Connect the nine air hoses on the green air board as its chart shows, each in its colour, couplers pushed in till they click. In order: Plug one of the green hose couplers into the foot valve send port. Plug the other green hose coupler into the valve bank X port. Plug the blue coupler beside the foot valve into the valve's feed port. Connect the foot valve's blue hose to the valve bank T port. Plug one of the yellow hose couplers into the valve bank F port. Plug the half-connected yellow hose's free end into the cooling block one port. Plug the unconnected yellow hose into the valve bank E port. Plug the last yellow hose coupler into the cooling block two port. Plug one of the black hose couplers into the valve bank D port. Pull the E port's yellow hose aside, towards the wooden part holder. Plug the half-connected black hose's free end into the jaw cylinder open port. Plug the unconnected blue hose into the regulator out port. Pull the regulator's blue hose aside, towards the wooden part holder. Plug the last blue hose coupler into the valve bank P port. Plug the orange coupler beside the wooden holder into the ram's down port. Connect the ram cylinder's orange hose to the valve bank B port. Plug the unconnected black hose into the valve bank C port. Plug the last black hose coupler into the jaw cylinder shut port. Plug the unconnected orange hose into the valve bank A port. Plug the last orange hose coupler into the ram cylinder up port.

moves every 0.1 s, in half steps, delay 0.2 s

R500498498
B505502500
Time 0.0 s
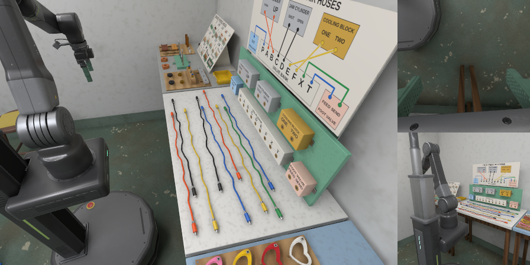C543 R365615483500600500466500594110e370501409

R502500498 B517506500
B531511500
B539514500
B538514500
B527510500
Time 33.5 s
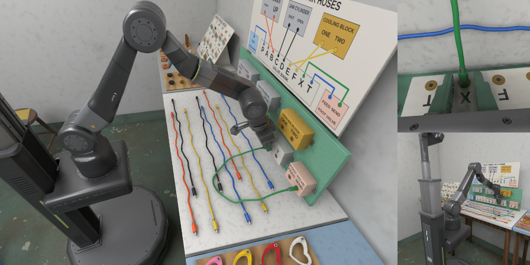C543 R565639389543590509481500598025e463533392

R488480486502532500500
R495496485502536500500
R499506484502536498500
R499512482502536498500
R497514481502536500500
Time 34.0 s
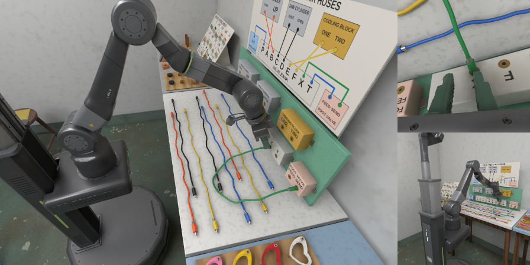C543 R563635385544590497510498599025e460531393

R497512483502536500500
R495508483500536498500
R493504483500534498500
R491500482502534498500
R489496482502536498500
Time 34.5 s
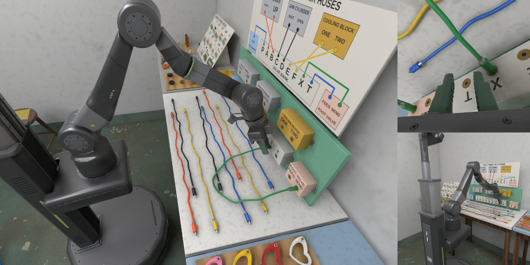C543 R562638380542590484543496590025e462532394

R490492478500536498500
R490492476500536498500
R493494470502536498500
R496496467502536498500
R498502463500534498500
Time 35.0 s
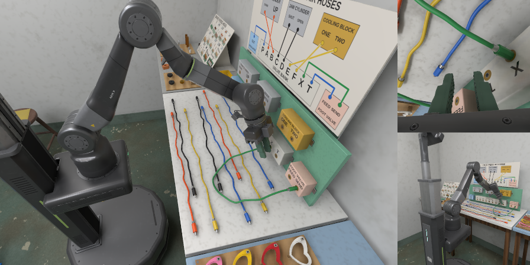C543 R560637374535589473570494571025e463533394

R501506462500534498500
R503512460500534498500
R505520462500530500500
R506526468500522500500
R506526477500516498500
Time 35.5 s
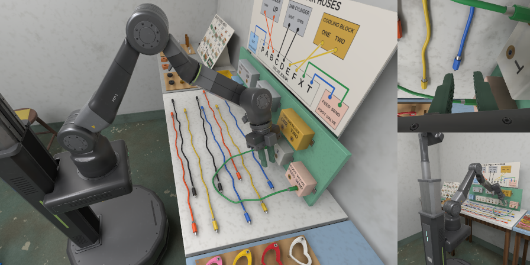C543 R561640363526589463589493546025e469538391

R502518486500510498500
hold
R498498500500500500500
hold
hold
R501512494500498502500
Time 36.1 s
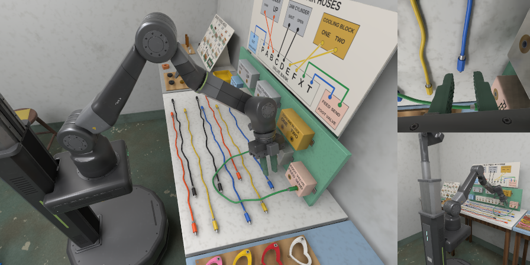C543 R562644360524589462592492538025e472541390

R504528489
R505536485500498502500
R505532485
R502524488500498500500
R501518492
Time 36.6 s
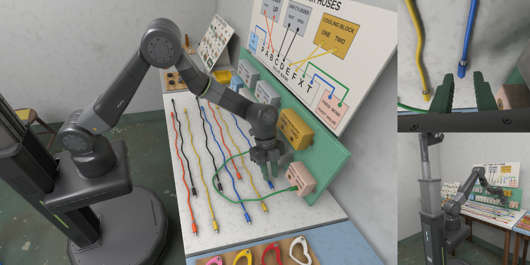C543 R563651357523590462592494540025e476545389

R501514494
R501510496
R498506498
R498504498
R498502498
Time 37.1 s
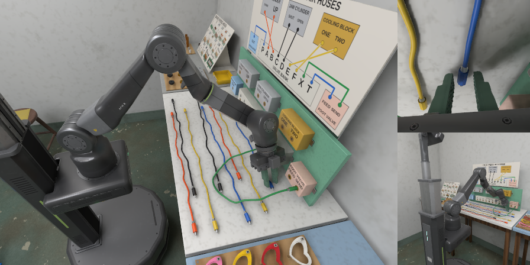C543 R564655355523590462591494540025e478547388

hold
R498500500500500500475
hold
R498498502
hold
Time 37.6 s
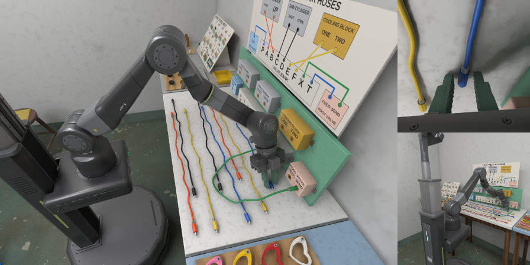C543 R564655355523590462591494540025e478547388

hold
hold
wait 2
R495478505504496501500
R492460511506490503500
R487456516509482506500
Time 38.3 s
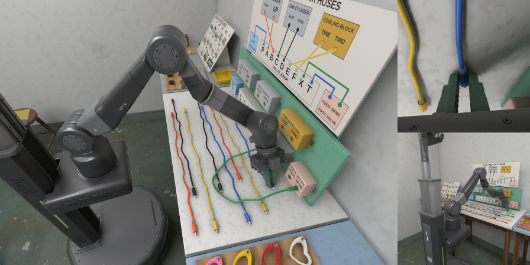C543 R564655355523590463591494541012e477546388

R482464521511474508500
R478464519511468508500
R478462512509464508500
R481460507505464505500
R483456503503464505500
